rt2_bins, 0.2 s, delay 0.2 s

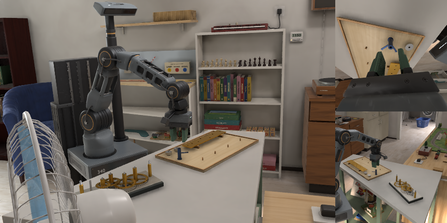R 475 172 97, -2 -1 -100, -82 -58 2, 34. Base. Camera 1493 -548 512, -81 53 -24, 56 83 -5

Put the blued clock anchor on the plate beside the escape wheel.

0 129 127 120 128 128 128 163 128 128 128
